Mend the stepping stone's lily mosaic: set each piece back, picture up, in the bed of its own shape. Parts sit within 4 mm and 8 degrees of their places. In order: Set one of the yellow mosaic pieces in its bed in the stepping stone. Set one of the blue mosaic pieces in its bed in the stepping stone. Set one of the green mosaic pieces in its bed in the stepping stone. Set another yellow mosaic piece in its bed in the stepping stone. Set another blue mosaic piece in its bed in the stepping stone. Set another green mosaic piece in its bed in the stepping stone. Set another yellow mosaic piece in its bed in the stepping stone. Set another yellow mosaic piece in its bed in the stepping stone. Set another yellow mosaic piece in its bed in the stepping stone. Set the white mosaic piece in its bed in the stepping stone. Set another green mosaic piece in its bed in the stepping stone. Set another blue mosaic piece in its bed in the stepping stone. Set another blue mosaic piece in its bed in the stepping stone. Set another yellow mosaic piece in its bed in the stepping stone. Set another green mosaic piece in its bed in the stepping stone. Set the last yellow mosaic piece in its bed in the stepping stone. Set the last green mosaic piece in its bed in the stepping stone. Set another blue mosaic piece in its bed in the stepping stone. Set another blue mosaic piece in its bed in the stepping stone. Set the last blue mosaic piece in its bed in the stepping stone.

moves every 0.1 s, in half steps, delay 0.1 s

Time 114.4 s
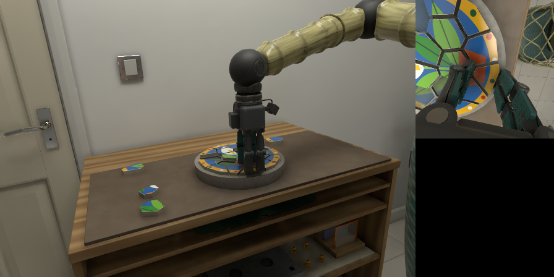C518 R520566414500600500517500401047e621483473

R406490456500464500500e398502482
R389498449500458500500e377506472
R383500445500454500500e373508464
R381504444500454502500e376514460
R383512445500454502500e382522456
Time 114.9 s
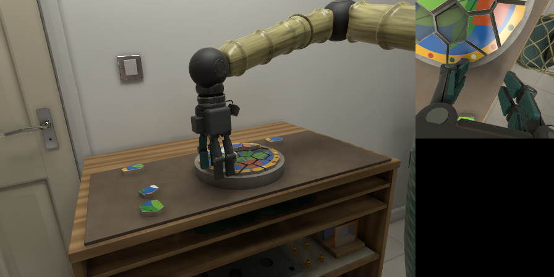C518 R495564403501600500548499412063e593483467

R385520447500456502500e388524451
R392524451500458502500e395528448
R404524454500462502500e410530451
R433520467500474502500
R462512483500486504500
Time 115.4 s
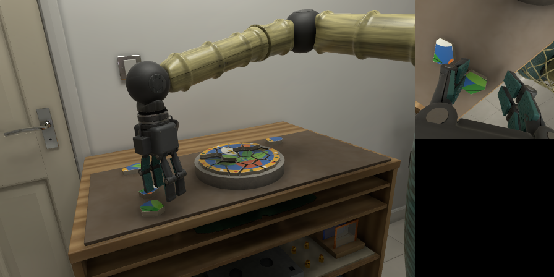C518 R465569389501600500579499438063e563490454

R486504495
R496500500500498502500
hold
hold
R502508500
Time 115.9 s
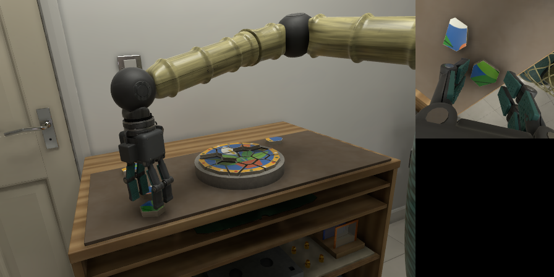C518 R460570387500600500583500444063e559492451

R502518500
R500520500500498500500
R500518500
R500512500
R500506500500500500482
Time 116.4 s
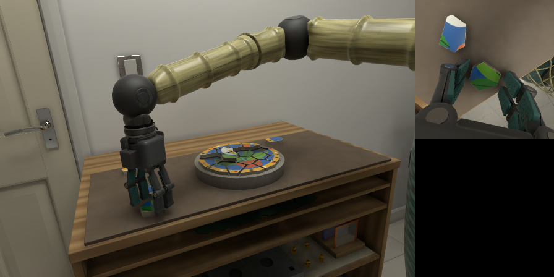C518 R460575387500600500583500444063e559494452

hold
R500500498
hold
R500496500
R504484504500500500492
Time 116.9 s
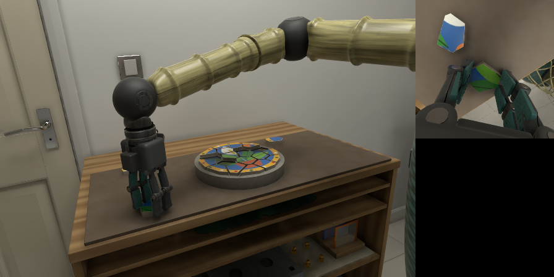C518 R460575387500600500583500444050e559494451

R511468509500496500500
R528450526500490500500
R548440546500482500500
R570450564500476500500
R583470577500472500500e599490552
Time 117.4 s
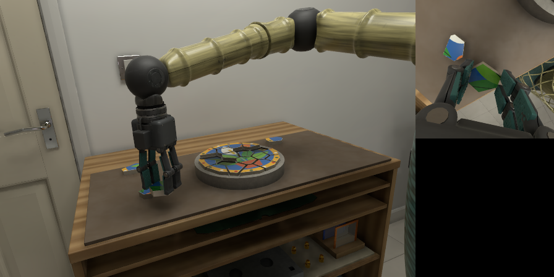C518 R468564394499600500588501453050e566488456

R587488581500470498500e607504553
R587496581500468498500
R587500583500468498500
R587500581500468498500
R580504574500470498500e601514530
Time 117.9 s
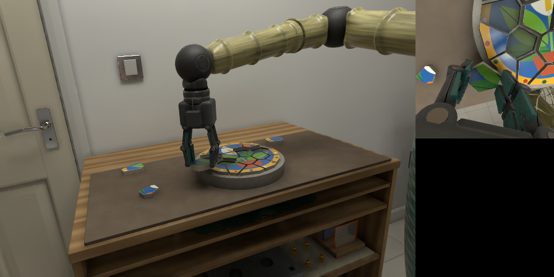C518 R492561415499600500598501480050e595488469

R572506566500474498500
R548510544500482498500
R526510526502490500500
R511506509
hold
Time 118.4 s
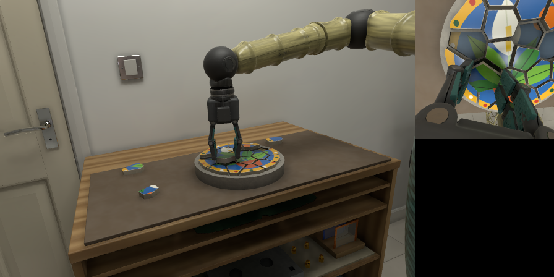C518 R506563428500600500600500498050e616490474

hold
hold
R498506500
R498512500
R498514500
R498512500
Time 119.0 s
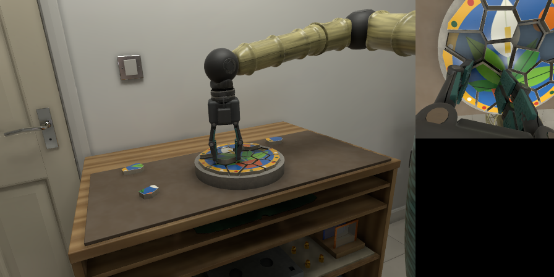C518 R506565429500600500600500498050e616491474

R500508498
R500506498500500498510
R500502500500500498506
R500500500
hold
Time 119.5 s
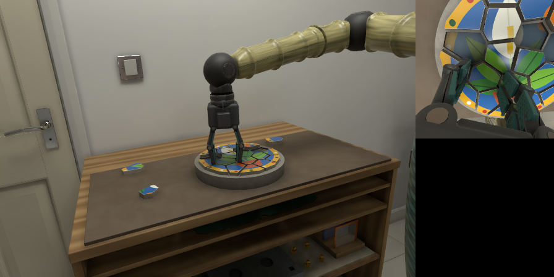C518 R505567429500600500600500498060e615492474

hold
R498494500
R494490500
R474486504500506500500
R451486510500514500505
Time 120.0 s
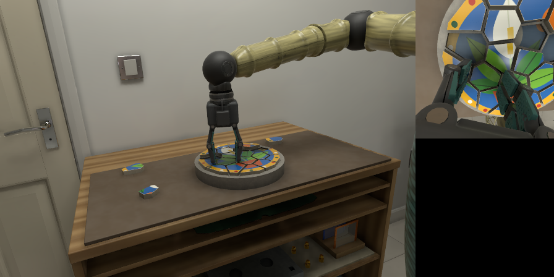C518 R503565429500600500600500496056e613491474

R419490519500522500500
R398496523500528502500e420508483
R386500526500532502500
R382502526502534500500
R382502526502532500500
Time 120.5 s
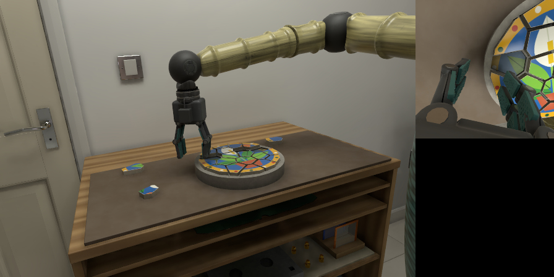C518 R477564436501600499595499470061e591491468

R378504526502534502500
R380512528502534502500
R384520526502532502500
R390524523502530502500
R403524520502528504500
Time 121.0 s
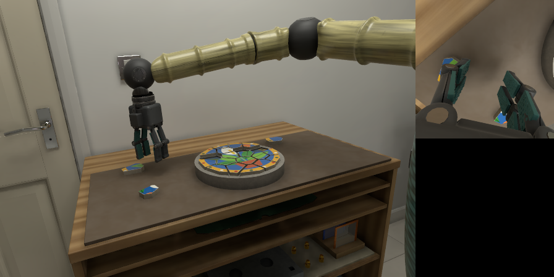C518 R448567442501600499584498445061e568494458

R433518516502520504500
R463512511502510502500
R484506505502504502500
hold
hold
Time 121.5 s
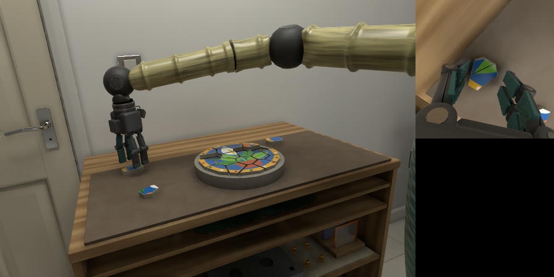C518 R435570445500600500576499435061e554499449

hold
hold
R500508500
R500516500500498500500
R500520500
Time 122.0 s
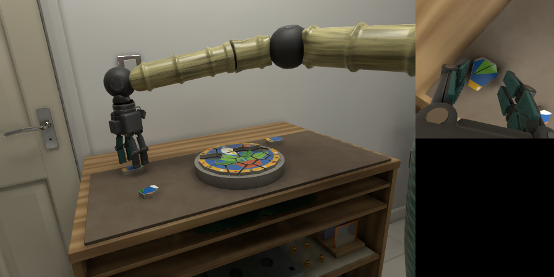C518 R435572445500600500576500436061e554499449

R500516500500498500500
R500510500
R500504500500500500483
hold
hold
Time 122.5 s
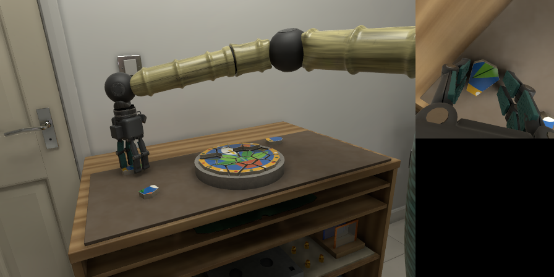C518 R435575445500600500577500436049e554501449

hold
R500498498500500500492
R504490498
R514480497500504500500
R540468497500512500500e538480527
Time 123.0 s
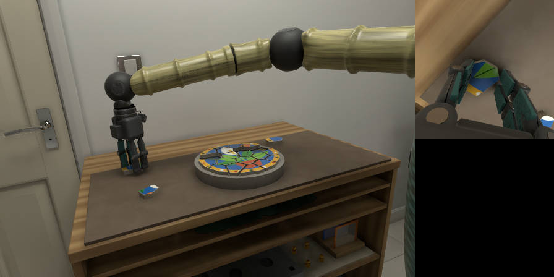C518 R436574445500600500577500436049e554501449

R566462493500520500500e566476543
R592460490500526500500e585466551
R609460489498532500500
R617466486498534498500
R621474486498536498500
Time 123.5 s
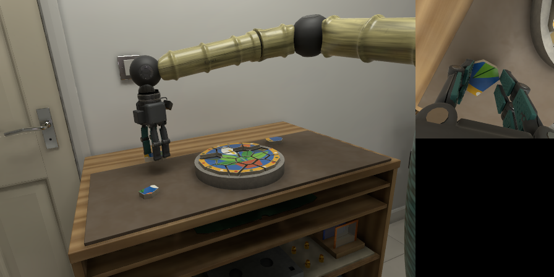C518 R461563442499600501558501419049e579491463

R619488486498536498500
R617496488498536496500
R609504487498532496500
R597510488498528498500e584498523
R568510492500520498500e557504515
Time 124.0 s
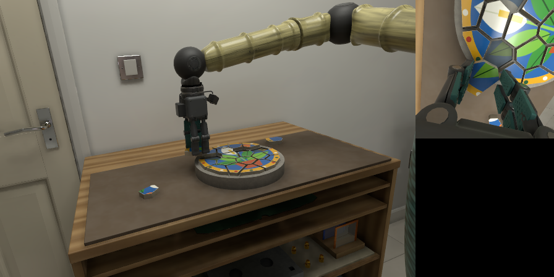C518 R490562439499600500531501405049e605486471

R538508495500512498500
R516504497
hold
hold
hold
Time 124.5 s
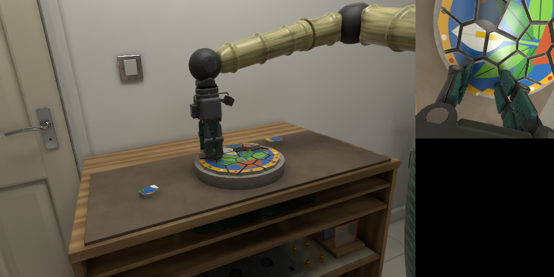C518 R496563438500600500526500403049e609486472

R500506500
R500512500
R500514500
R500512500
R500508500
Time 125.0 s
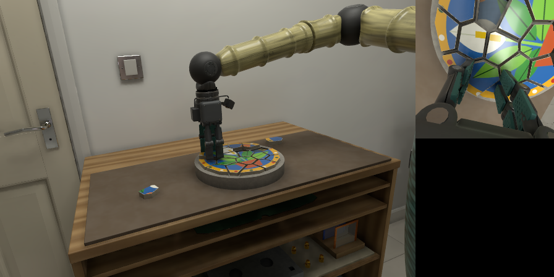C518 R496566438500600500526500403049e609487472

R500504500500500500510
R500502500500500500506
hold
hold
hold
R496494496500504500500
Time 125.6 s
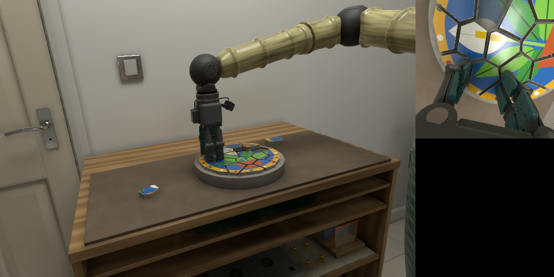C518 R496567438500600500526500403055e609488472

R487488489500510500500
R466486473500524500500
R444486454500542500503
R421492438500558500500
R406500428500570500500e393494463
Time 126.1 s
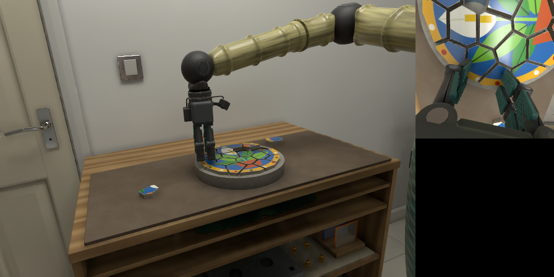C518 R487564431500600500502500400058e595484468

R399512420500576500500e382500454
R403520422500574500500e390504451
R410522427500568502500e397504448
R420524436502560502500e412508451
R444518456502544502500
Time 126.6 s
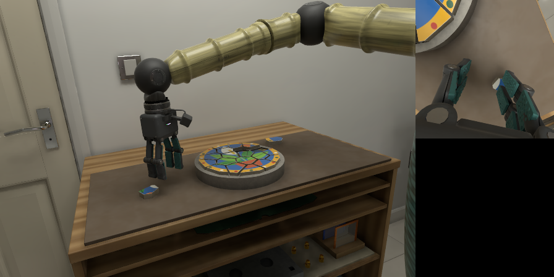C518 R461568411501600500439500420058e566485455

R468512477500524502500
R487504491500510502500
hold
hold
hold
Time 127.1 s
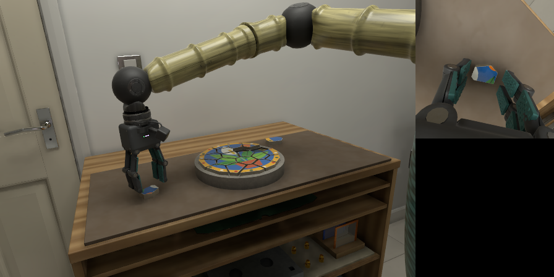C518 R454570406500600500427500432058e562486452

R500508500
R500516500498498500500
R500520500
R500518500500498500500
hold
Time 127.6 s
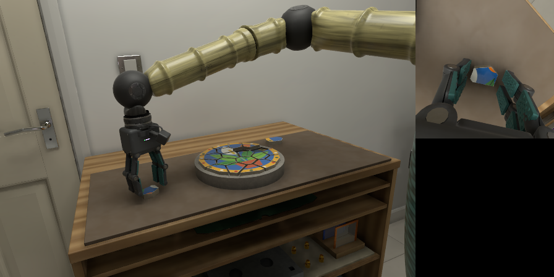C518 R454574406500600500428500431058e562488452

R500504498500500500483
R500502500500500500500
hold
hold
R502498500500500500492
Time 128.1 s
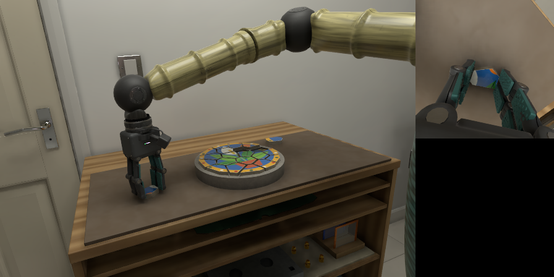C518 R454575406500600500428500430046e561488452

R504490502500496500500
R508480505500490500500
R523470516500474500500
R543464529500456500500
R560460541500438500500
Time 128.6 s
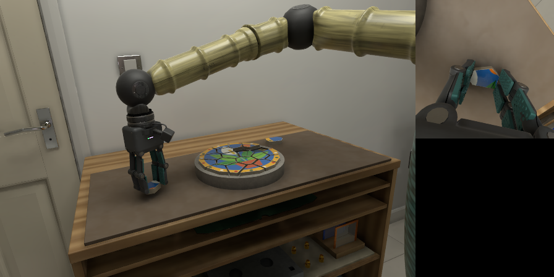C518 R457571408500600500435500424045e565486454

R572460548500424500500
R577466552500420498500
R577476552500418498500e584504539
R577488552498418498500e588514539
R577498552498420498500e583516533
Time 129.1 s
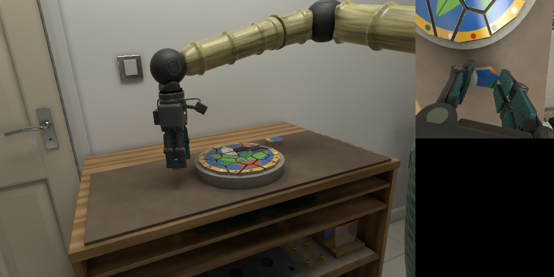C518 R476562421499600500498500400045e586484465

R575500552500420498500e583514529
R574498550500418500500e582514525
R574498550500418500500e586514523
R577500552500418498500e586512519
R577502552500420498500e586512515
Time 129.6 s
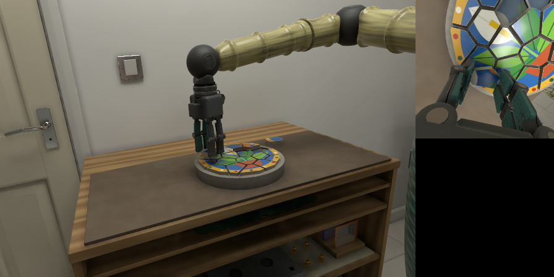C518 R499561436499600500573500432045e614488473

R574502550500420498500e587512513
R570504546500424500500e583514509
R562508541500434500500e567514505
R543510529502454498500
R523506516502474498500
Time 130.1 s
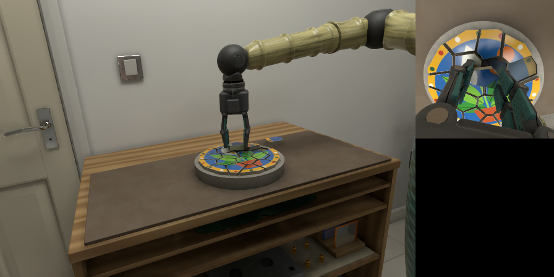C518 R517563449500600500600500493045e634492475

R508502505500488500500
R500500500500496500500
hold
hold
R500506498500502500500
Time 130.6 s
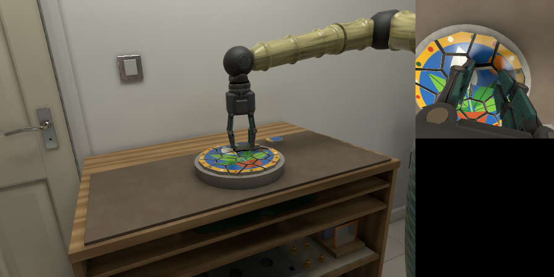C518 R519564450500600500600500501045e635492475

R500512498500504500500
R500514498500504500500
R498512498
R498508498
R500504500500500500510
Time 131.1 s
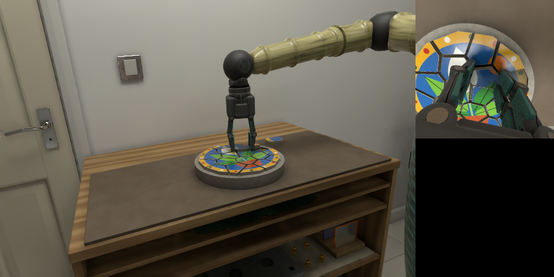C518 R519566450500600500600500499045e635493476

R500502500500500500507
hold
hold
R500498500
R502490502
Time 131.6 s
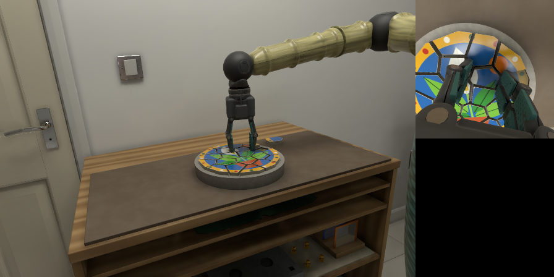C518 R519567450500600500600500499053e635493476

R507482507
R522484524500502500500
R538490545500502500519
R553496564e566512499
R562498575
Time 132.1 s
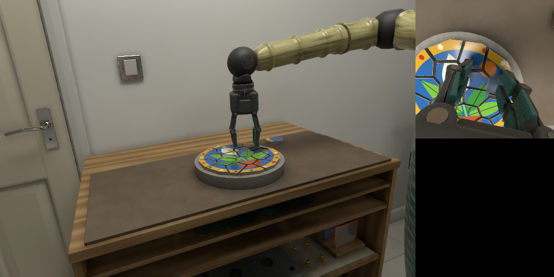C518 R524564455500600500600500498053e641492475

R565500581500502500500
R565500579
R565500579
R565506579500502498500e563516489
R562520575
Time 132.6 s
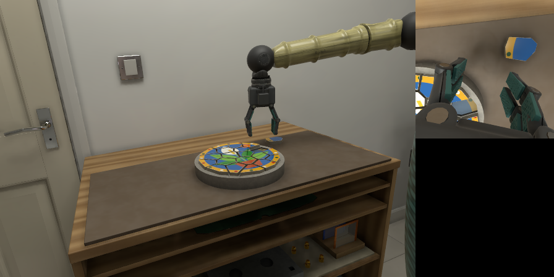C518 R543564478500600500600500497072e664495473

R554534566502502500500
R536530545
R520524524
R507512507
hold
